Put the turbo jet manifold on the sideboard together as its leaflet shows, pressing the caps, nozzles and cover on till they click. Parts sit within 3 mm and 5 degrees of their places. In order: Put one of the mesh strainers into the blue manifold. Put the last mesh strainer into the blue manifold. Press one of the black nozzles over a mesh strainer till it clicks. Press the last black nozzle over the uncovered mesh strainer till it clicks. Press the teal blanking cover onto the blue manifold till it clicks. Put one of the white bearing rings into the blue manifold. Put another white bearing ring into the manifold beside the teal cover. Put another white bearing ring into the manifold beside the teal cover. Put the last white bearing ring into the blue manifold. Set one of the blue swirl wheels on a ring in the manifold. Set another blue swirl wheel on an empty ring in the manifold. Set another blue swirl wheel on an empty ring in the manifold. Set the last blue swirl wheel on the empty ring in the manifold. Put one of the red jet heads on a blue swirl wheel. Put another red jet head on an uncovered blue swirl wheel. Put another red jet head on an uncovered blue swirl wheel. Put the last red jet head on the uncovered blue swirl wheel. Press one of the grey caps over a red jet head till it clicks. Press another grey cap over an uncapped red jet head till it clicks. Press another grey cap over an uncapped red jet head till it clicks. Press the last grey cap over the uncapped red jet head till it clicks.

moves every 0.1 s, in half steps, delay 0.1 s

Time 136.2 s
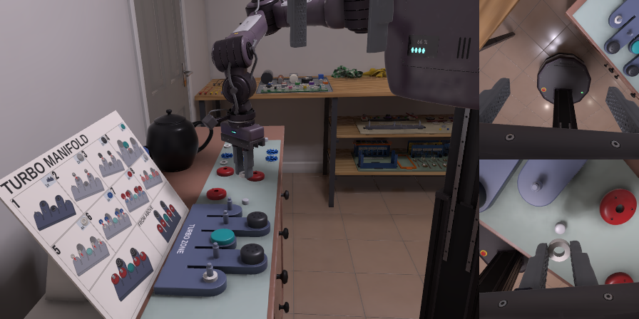C521 R496597474501600500435500576024e514505541 L526512367500600500443500582110e605441369

R481498393501494502500
R482498392500492500500e451500390
R480498391500492500500e460490386
R478498392498494501500e469490387
R480500391498494501500e480492387
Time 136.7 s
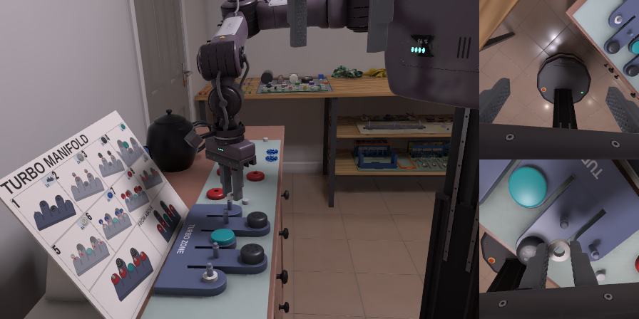C521 R489597444500600501430500571024e499504512 L526512367500600500443500582110e605441369

R481502395500492500500e489490383
R481510404498492501500e498494392
R485520419499494503500e507510410
R492524449499496503500
R497524477
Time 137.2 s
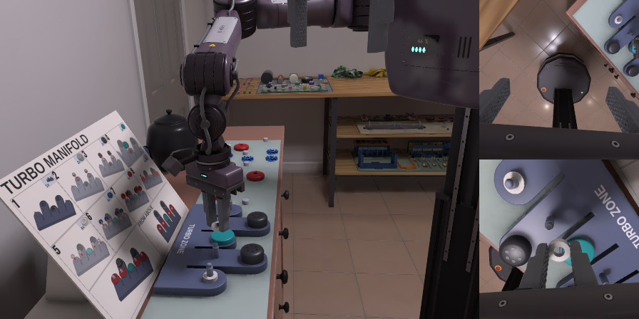C521 R483601415500600500425500566024e498504482 L526512367500600500443500582110e605441369

R500514496500498500500
R503504501
hold
hold
R502500499
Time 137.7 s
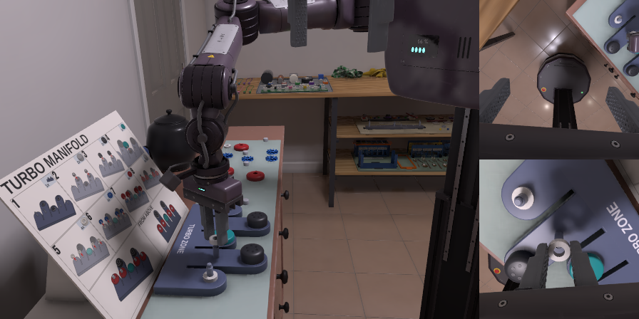C521 R483603413500600500424500565024e498506480 L526512367500600500444500583110e605441369

R499504498
R500506500
R503508501
R503508501
R503510501
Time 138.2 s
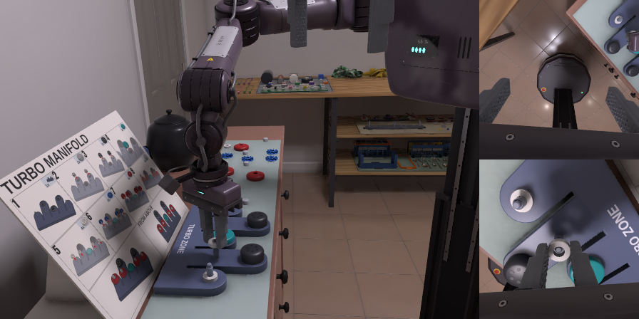C521 R482605413500600500425500566024e498506479 L526512367500600500443500583110e605441369

R503514501
R503520501
R503522501
R503522501498500501510
R503512501
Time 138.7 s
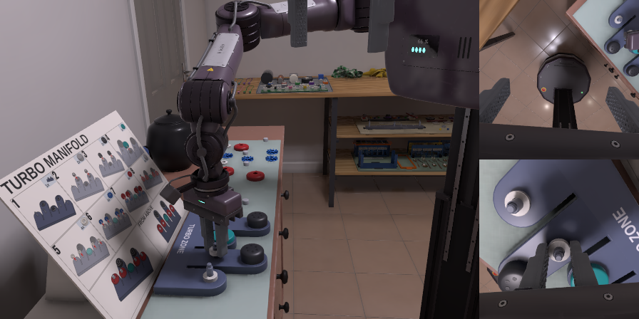C521 R482610413500600500424500566024e499509478 L526512367500600500443500583110e605441369

R503502501
hold
hold
hold
hold
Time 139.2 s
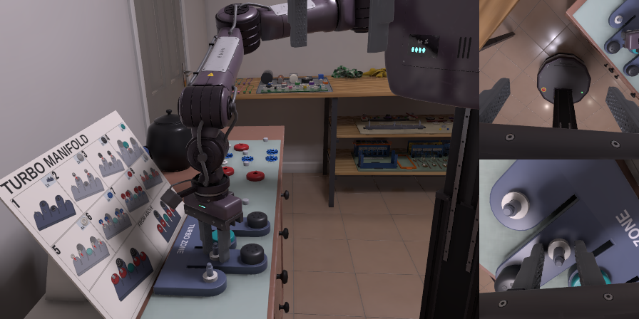C521 R482612413500600500424500566034e499510478 L526512367500600500443500583110e605441369

hold
R503468501
R504438505500502500500
R506426519500508500500e492460523
R508432540502512499500e493452535
R512458569502516499500e495464559
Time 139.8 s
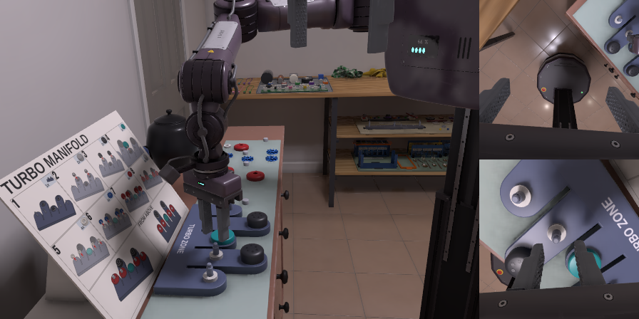C521 R483598417500600500428500569034e497502485 L526512367500600500444500583110e605441369

R516484593500518500500e497484586
R515498607500518500500e503498599
R515498607500518500500e510498596
R517498606500518500500
R518500603500516500500
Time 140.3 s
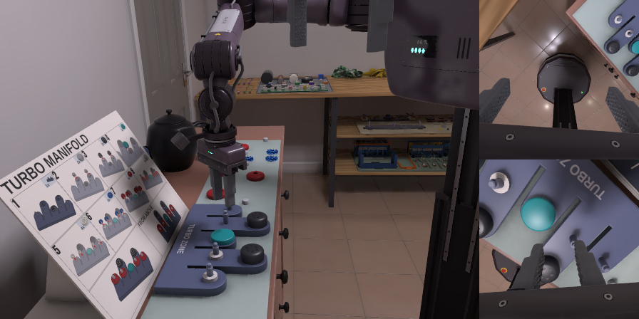C521 R486596442500600499440500580034e498499507 L526512368500600500443500583110e605441369

R518500603502516499500
R516498604502518499503
R516498604500518500500
R516498604500518500500
R517498606502518499500
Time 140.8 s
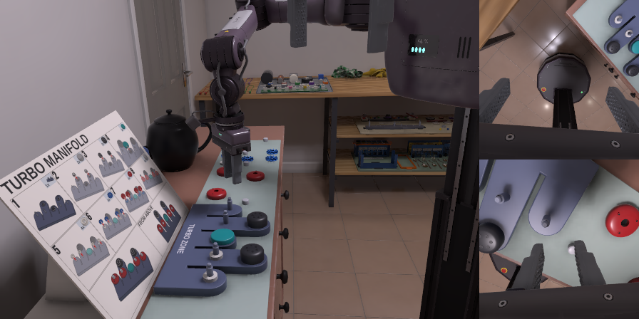C521 R490596474500600499455500589034e513502540 L526512367500600500443500582110e605441369

R518498603502518499500
R517498601500516500500
R516500604500518500500
R518500603500518500500e588516554
R518500603500518500500e584510545
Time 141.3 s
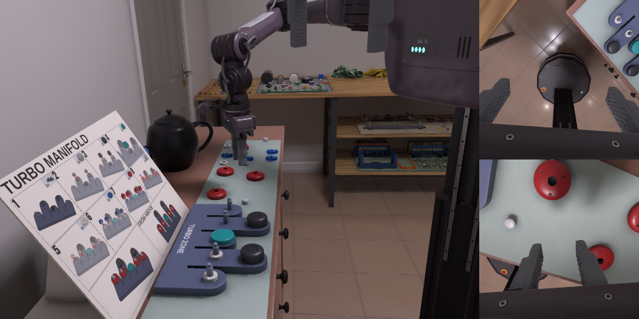C521 R494596500500600500470501595037e531504556 L526512367500600500443500582110e605441369

R515498602500518500500e576490535
R517498606503518501500e568472528
R516498604503516501500e566472518
R516498604500518500500e557472513
R511498604500518500500e550472509
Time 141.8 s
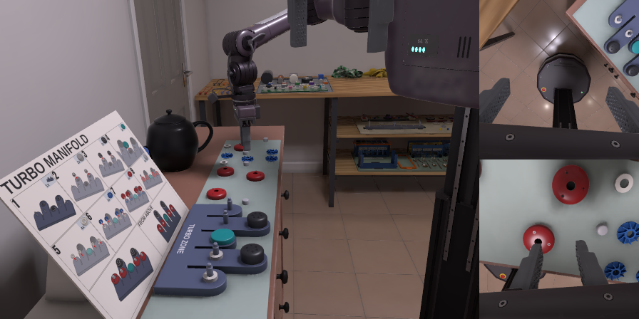C521 R499596532500600500488501599037e558499567 L526512367500600500443500582110e604441369

R510498605501518502500
R505498604500518500500
R501498604502518499500
R492498603503516501500
R483498603500518500500e487504499
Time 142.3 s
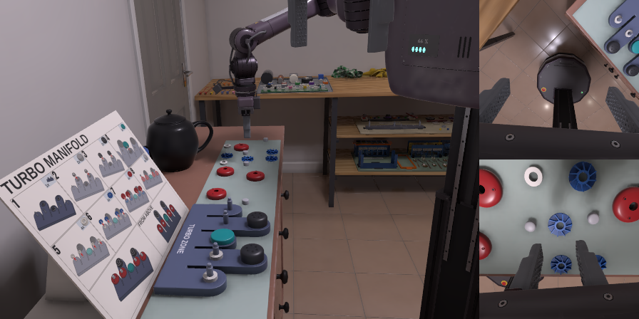C521 R498596561500600500505500600037e565495568 L526512367500600500443500582110e604441369

R469498596500518500500e464510496
R453500589501518502500e447508492
R439502582503518501500e427514487
R435506573502516499500
R450528552500514500500
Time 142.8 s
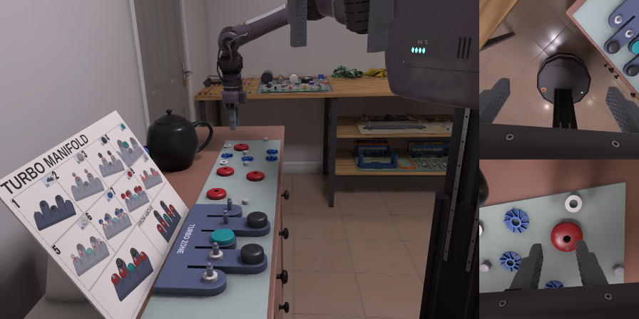C521 R486597584500600500520500598037e555497566 L526512368500600500443500582110e604441369

R473550529501514502500
R490546513
R502534504
R504518500
R504504498
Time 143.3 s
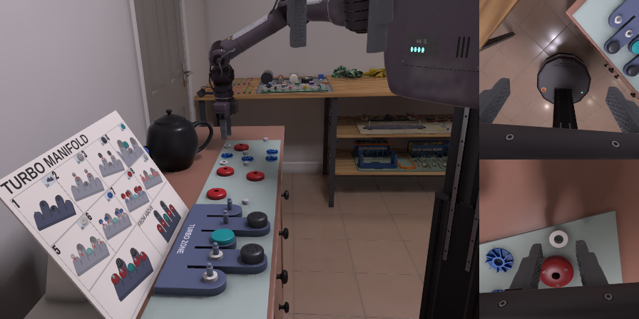C521 R480608590500600500527500596037e541501561 L526512367500600500443500583110e605441369

hold
hold
R504520498
R504540498
R504538498
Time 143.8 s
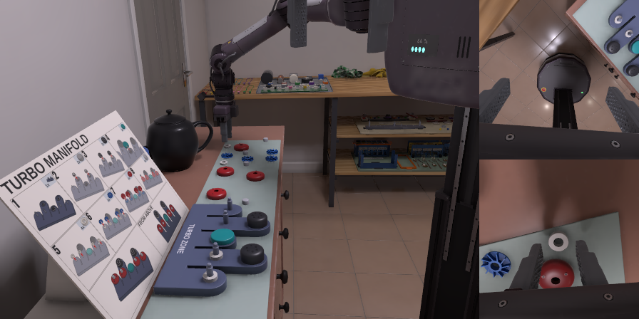C521 R480613590500600500527500596037e538502560 L526512367500600500443500582110e605441369

R504524498
R504510498
hold
R504498498500500500500
R504498498500500500483
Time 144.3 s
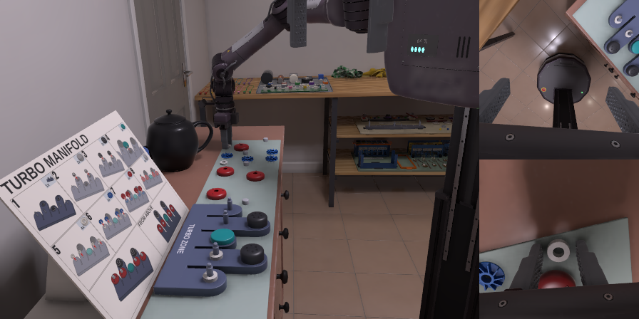C521 R480616590500600500527500596037e536503559 L526512367500600500443500583110e605441369

hold
hold
hold
hold
hold
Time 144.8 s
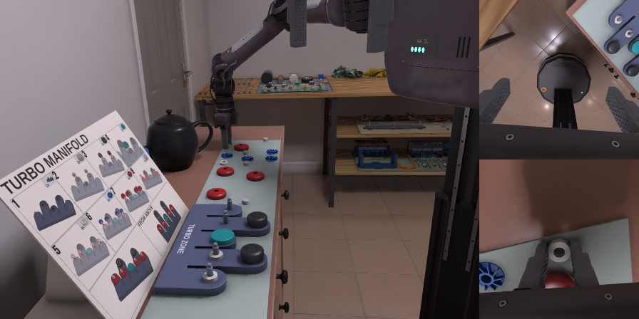C521 R480616590500600500527500596025e536503559 L526512367500600500443500582110e605441369

hold
R504498498500500500495
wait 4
R504496498
hold
hold
R504466498
R506434498
